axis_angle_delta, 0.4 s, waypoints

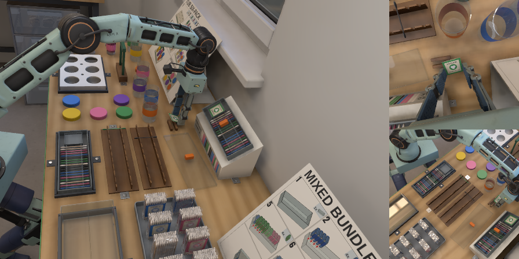R 565 306 28, -10 -3 -99, -36 93 1, 44. Camera 480 -592 701, 13 77 -63, 98 -2 18

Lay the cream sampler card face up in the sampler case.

position: -0.3 -0.8 2.5; rotation: 0.33 -0.92 -0.21 6.8; gripper: 4.1
